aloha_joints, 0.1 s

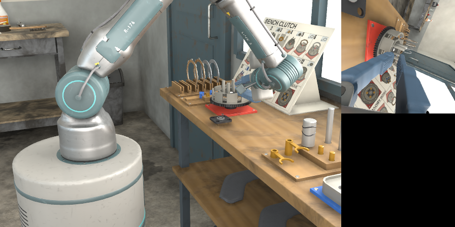R joints 29 35 108 64 84 -56, 535 -22 95, 18 92 -34, 6 34 94, 12. Torso joints 84. Base. Camera -291 -1059 437, 46 83 -31, 87 -49 -3
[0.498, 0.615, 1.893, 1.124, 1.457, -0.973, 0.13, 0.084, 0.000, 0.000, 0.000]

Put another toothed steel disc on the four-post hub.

[0.481, 0.583, 1.866, 1.089, 1.468, -0.927, 0.09, 0.084, 0.000, 0.000, 0.000]
